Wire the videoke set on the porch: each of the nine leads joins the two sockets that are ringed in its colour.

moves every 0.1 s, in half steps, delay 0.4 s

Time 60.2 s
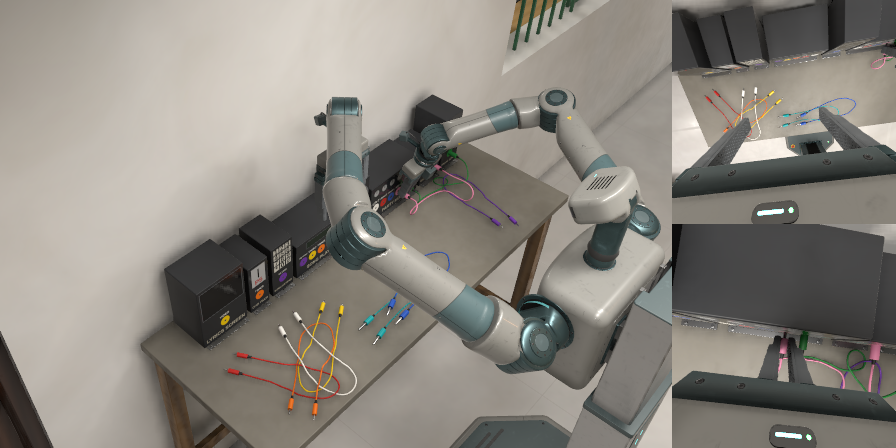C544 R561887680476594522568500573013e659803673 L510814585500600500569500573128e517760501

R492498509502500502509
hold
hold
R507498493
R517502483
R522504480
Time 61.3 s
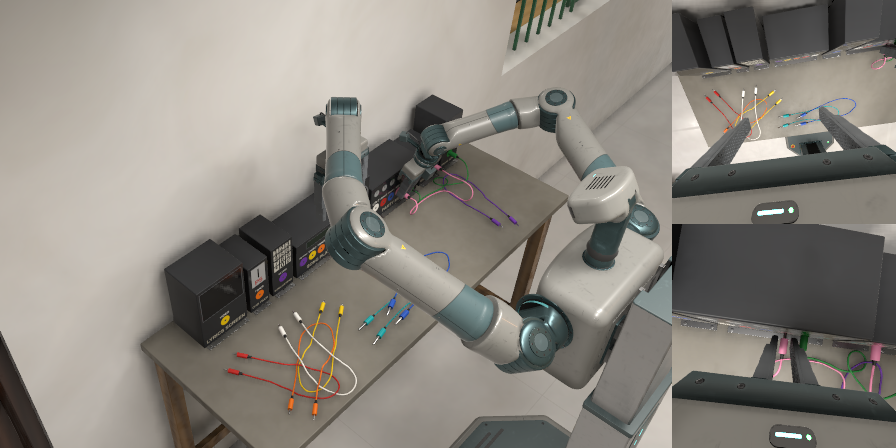C544 R561888680475594523568500573022e660803673 L510814585500600500569500573128e516760501

hold
hold
hold
hold
hold
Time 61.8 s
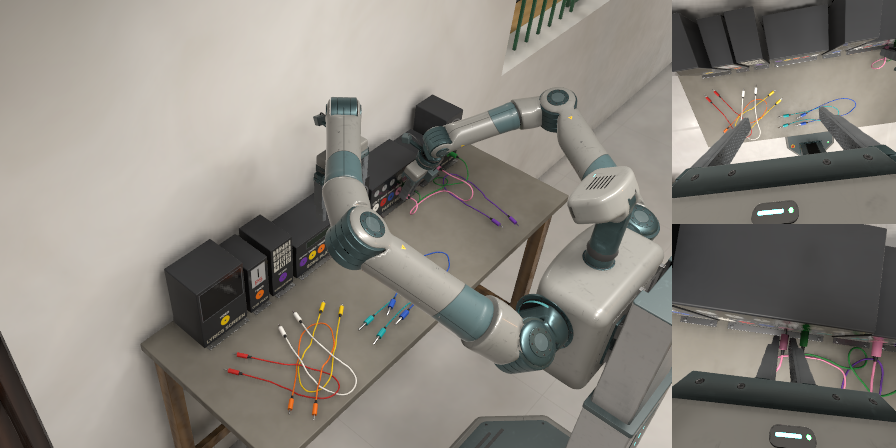C544 R562888679475594523568500573014e661803673 L510814585500600500569500573128e517760501

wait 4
R497498504
R490498508
R485498516
R478498520
R473498528
R470498531
R475498526
R485498518
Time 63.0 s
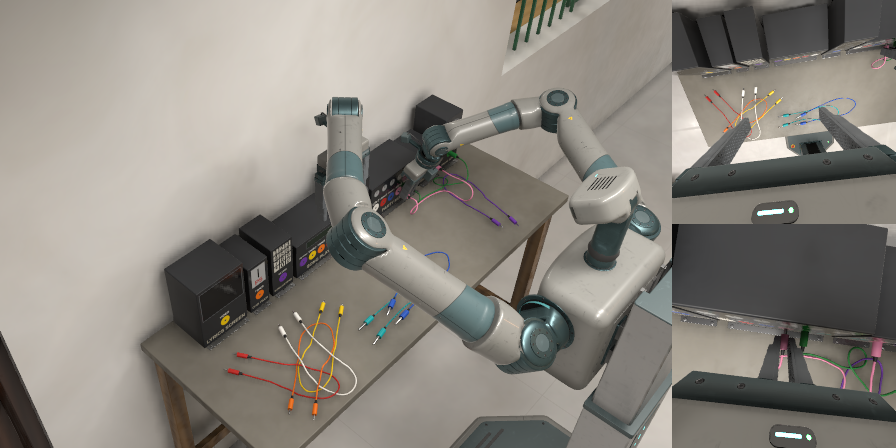C544 R562888679476595522568500573013e660803673 L510814585500600500569500573128e517760501

R495498507
R504498499
R507498495
hold
hold
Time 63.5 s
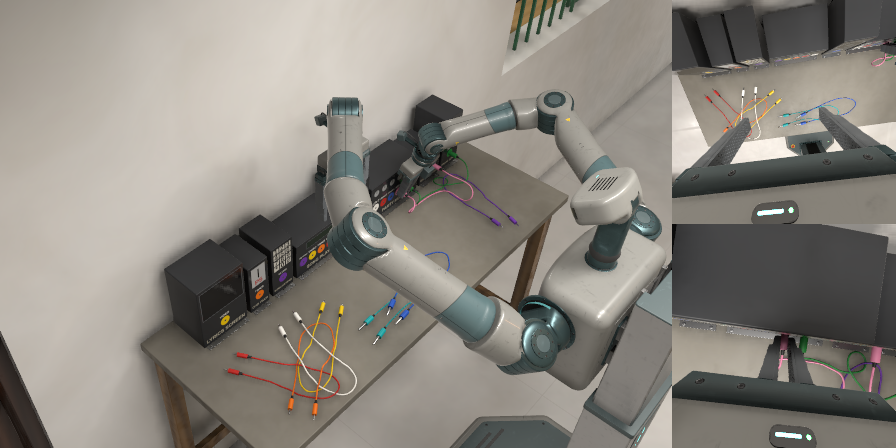C544 R560888681477595521568500573013e658804672 L510814585500600500569500573128e517760502

hold
hold
hold
R503496496502500500512
hold
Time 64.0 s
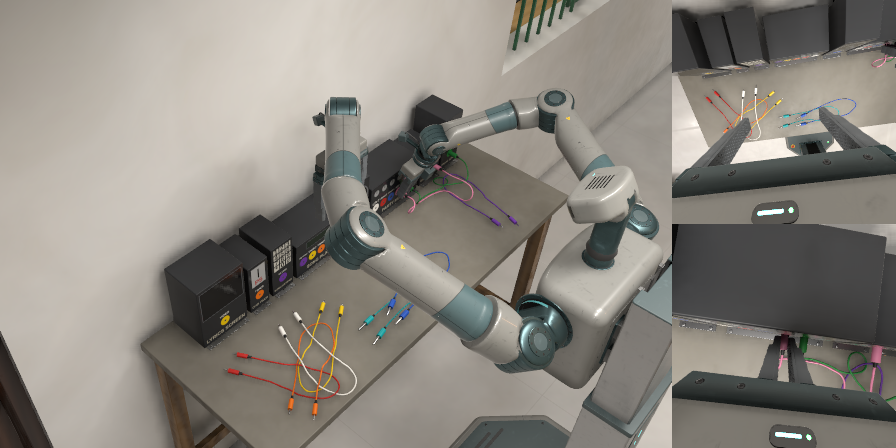C544 R560888681475594523568500573013e659804673 L509814586500600500569500573128e516760501

hold
hold
R503486494500498500500
R509466485500494500500
R511444461500486500500
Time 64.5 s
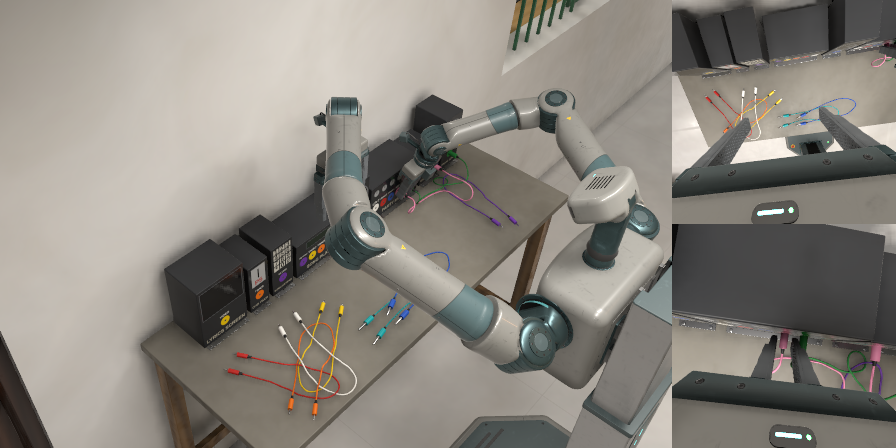C544 R561888681475594523568500573025e660804673 L510814585500600500569500573128e516760501

R507434430500476500500
R496444398500468500503e499466494
R486464377500464500500e479474490
R476484364500462500500e462482487
R471494357500460500500e452490485
